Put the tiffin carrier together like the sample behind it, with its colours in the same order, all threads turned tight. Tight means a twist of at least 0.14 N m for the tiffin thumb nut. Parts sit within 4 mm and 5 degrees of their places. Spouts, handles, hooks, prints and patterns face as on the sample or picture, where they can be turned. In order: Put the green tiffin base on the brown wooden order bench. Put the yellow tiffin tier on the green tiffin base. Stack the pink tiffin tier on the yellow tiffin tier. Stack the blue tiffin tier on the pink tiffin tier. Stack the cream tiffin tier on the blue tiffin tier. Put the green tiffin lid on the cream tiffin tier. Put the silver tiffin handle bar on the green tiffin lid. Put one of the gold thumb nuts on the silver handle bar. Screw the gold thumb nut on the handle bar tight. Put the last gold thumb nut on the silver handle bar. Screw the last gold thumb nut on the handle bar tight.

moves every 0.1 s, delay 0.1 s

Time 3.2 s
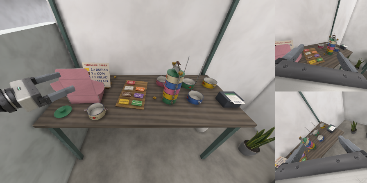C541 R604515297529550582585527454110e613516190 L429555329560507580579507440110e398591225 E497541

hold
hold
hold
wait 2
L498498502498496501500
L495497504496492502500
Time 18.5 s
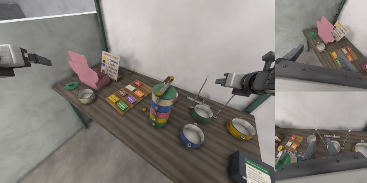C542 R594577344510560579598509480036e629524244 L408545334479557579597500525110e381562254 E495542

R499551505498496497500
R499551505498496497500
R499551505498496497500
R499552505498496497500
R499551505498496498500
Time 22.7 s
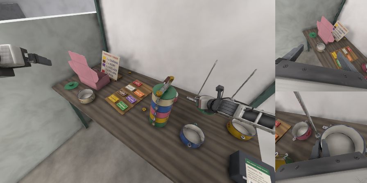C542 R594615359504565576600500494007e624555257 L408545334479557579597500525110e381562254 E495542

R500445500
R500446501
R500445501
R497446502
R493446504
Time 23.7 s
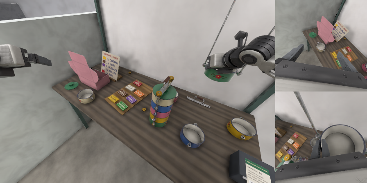C542 R580560368504565576600500494007e621548270 L408545334479557579597500525110e381562254 E495542

R458478525
R455487526
R454492526
R453496525
R452498523
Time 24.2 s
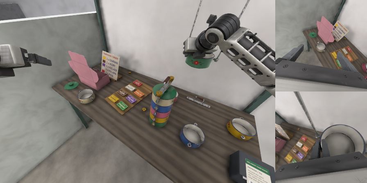C542 R556555382504565576600500494007e602551293 L408545334479557579597500525110e381562254 E495542

R450499518
R448499512
R447499505
R447499497
R448499488
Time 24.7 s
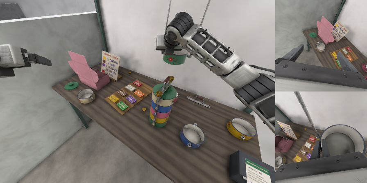C542 R530555386504565576600500494007e580550306 L408545334479557579597500525110e381562254 E495542

R451498481
R454499474
R457500468
R461499463
R464500460
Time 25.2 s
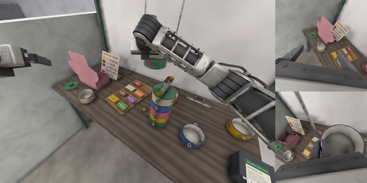C542 R504554369504564576600500494007e565550309 L408545334479557579597500525110e381562254 E495542

R466504459
R467509459500499499500
R468515461
R470522463
R474531468
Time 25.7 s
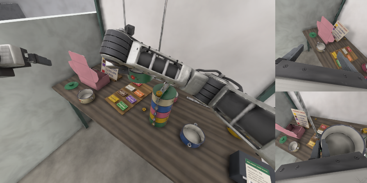C542 R488561350504564577600500495007e552554309 L408545334479557579597500525110e381562254 E495542

R478539473
R483545479
R488549485
R493551491
R497552495
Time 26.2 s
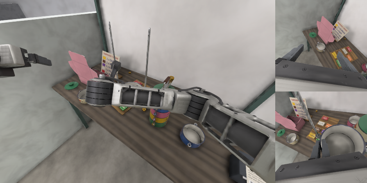C542 R479589340504564577600500495007e547567304 L408545334479557579597500525110e381562254 E495542

R499553498
R500553499
R501553499
R501551499
R500546499
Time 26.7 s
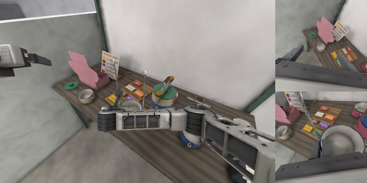C542 R479617340504564577600500495007e549578297 L408545334479557579597500525110e381562254 E495542

R500540499
R500530500
R500519500
R500508499
R500502499
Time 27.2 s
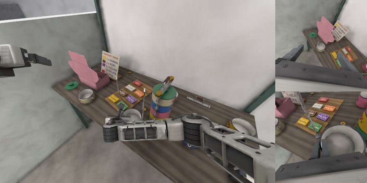C542 R479630340504564576600500495007e548582293 L408545334479557579597500525110e381562254 E495542

hold
hold
R500508500500501499500
R501517501500501498500
R501521500
R500519500
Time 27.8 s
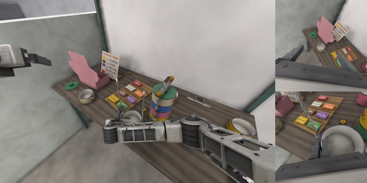C542 R479636340505564576600499494007e546584292 L408545334479557579597500525110e381562254 E495542

R500514500
R500510499
R500507500
R500505500
R500503500
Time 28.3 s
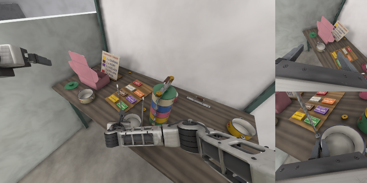C542 R479641340505564576600499494007e545585290 L408545334479557579597500525110e381562254 E495542

hold
hold
hold
hold
Re498492507
Re496486512
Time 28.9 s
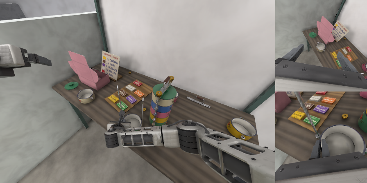C542 R479642340505564576600499494007e544585291 L408545334479557579597500525110e381562254 E495542

Re495484513
hold
hold
hold
R500499499500501499527
R500499500500501500500
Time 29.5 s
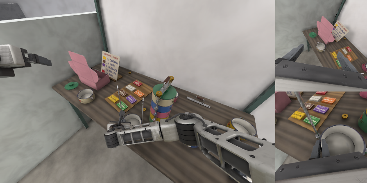C542 R479642340506564576600499493012e543581294 L408545334479557579597500525110e381562254 E495542

R500500500
R501499500
R501488500
R500475498
R500464489500503500500
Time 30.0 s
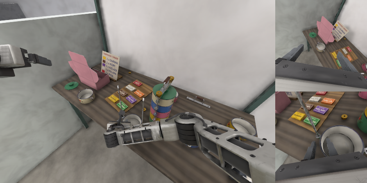C542 R479638340506564576600499493034e545579296 L408545334479557579597500525110e381562254 E495542

R500458479500506500500e499489508
R500456472500507500500
R499458470500507500500
R500465474500507500500
R501474480500506499500
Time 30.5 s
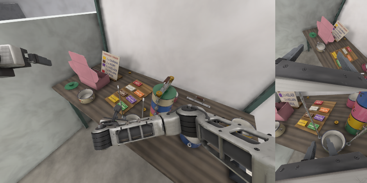C542 R479615326514565575598500482034e542575298 L408545334479557579597500525110e381562254 E495542

R500478483500505500500e489492502
R499478483500504500500e483462517
R504474480500506500500e476431527
R510469479501508500500e473422521
R519468477500510499500e479428511
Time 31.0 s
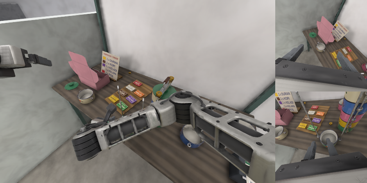C542 R480603317520564574596500474034e533551306 L408545334479557579597500525110e381562254 E495542

R530469477500513499500e488435505
R542475482500514500500e502446503
R550486491500514500500e516456505
R555497499500513500500e522461504
R555505505500511500500e522463501
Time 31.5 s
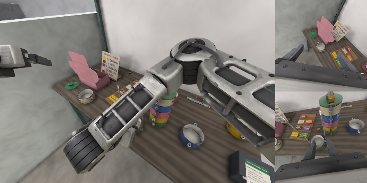C542 R500591309536563568588500453034e535524309 L408545334480557579597500525110e381562254 E495542

R554510508499510499500e520465498
R554512510499509499500e523474499
R553513511500509500500e531487503
R552513512500509500500
R552514512500508500500e543506505
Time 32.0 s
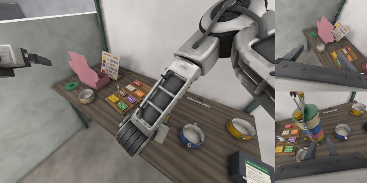C542 R532597314549563560578500437034e550513309 L408545334480557579597500525110e381562254 E495542

R552513511500508500500
R552514511500508500500
R551513512500508500500e551511495
R551513511500508500500e562522490
R553513511500508499500e565524484
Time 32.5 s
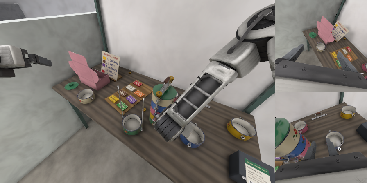C542 R557604320556563553569500428034e578519307 L408545334480557579597500525110e381562254 E495542

R552513511500508499500e563524477
R552513511501508500500e557524471
R552514511501508500500e553524466
R551513511500508500500e546523464
R551513511500508500500e538522464 Le500499500
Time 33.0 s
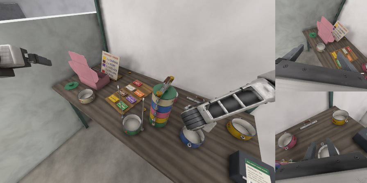C542 R588612326565563543556500417034e607532291 L408545334480557579597500525110e381562254 E495542

R552513511501508499500e531519465
R552513511501508499500e524519468
R551513511500508500500e518515473
R551513511500508500500e513510479
R550513511501507500500
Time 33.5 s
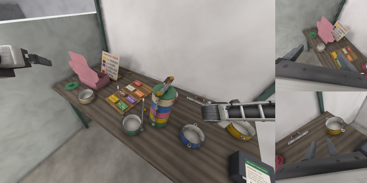C542 R614618332571562534544499410034e619540276 L408545334479557579597500525110e381562254 E495542

R548512510501507500500
R543511509500507500500
R534509508500505500500
R524506506501503500500
R515504503500502500500
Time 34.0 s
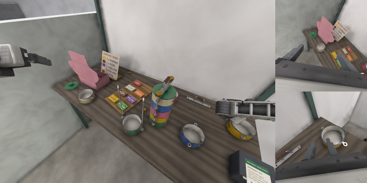C542 R637624336574562526533500406034e620542274 L408545334479557579597500525110e381562254 E495542

R506502502500501500500
R501500501
hold
hold
R508507503
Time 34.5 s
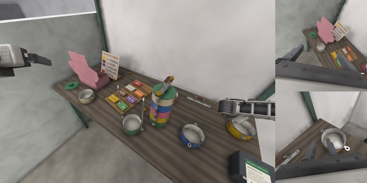C542 R640625337575562525532500405034e620542274 L408545334479557579597500525110e381562254 E495542

R517514507
R524522510
R525526511500499500500
R518527507
R508525503
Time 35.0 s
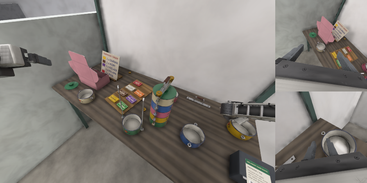C542 R651637341575562525532500405034e615549279 L408545334479557579597500525110e381562254 E495542

R502519501
R500513500
R499507500
hold
hold
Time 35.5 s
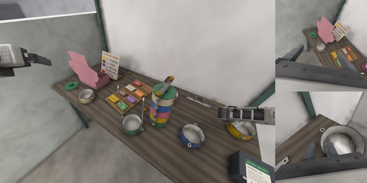C542 R651642342575562525532500405034e613553281 L408545334479557579597500525110e381562254 E495542

hold
R501500500500500500466
hold
hold
hold
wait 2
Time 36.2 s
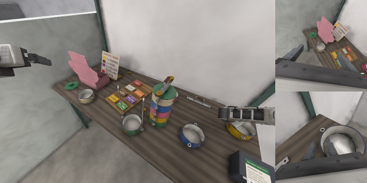C542 R651642342575562525532500405008e613553281 L408545334479557579597500525110e381562254 E495542

hold
hold
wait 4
R500494500
R500482500e507486496
R496469501500498500500e513477490
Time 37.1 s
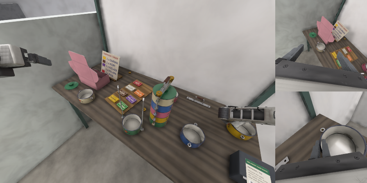C542 R651641342574562526532500405008e614551280 L408545334479557579597500525110e381562254 E495542

R488460501500495500500
R477459504500491499500
R467462507500486499500
R460466508500484500500
R458467508500483500500
